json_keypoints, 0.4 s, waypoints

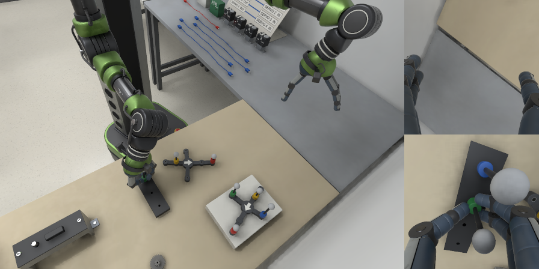R 471 -408 44, 0 4 -100, -8 100 4, 5, tips 0 -11 144, 12 13 146, -12 11 146. L 763 36 270, 32 -7 -95, -93 -20 -30, 126, tips 0 75 145, 12 -74 147, -12 -74 147. Base. Camera 769 -585 753, -30 51 -81, 79 61 9
{"right": {"points": [471.4, -412.9, 164.0, 471.9, -420.7, 43.5, 469.9, -395.3, 44.6], "thumb": [0.0, -10.6, 143.9], "index": [11.5, 12.6, 145.9], "middle": [-11.5, 11.3, 146.1]}, "left": {"points": [725.1, 44.1, 383.5, 695.1, 21.2, 248.2, 831.3, 50.9, 291.8], "thumb": [0.0, 75.3, 145.4], "index": [11.5, -74.1, 146.5], "middle": [-11.5, -74.1, 146.5]}, "base": [0.0, 0.0, 0.000]}

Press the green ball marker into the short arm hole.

{"right": {"points": [513.2, -375.8, 214.7, 513.3, -378.5, 94.3, 509.4, -358.9, 95.5], "thumb": [0.0, 9.7, 133.4], "index": [11.5, -4.2, 138.1], "middle": [-11.5, -4.8, 138.8]}, "left": {"points": [725.0, 44.2, 383.6, 694.9, 21.2, 248.3, 831.2, 50.9, 291.9], "thumb": [0.0, 75.2, 145.4]}, "base": [0.2, 0.0, 0.000]}
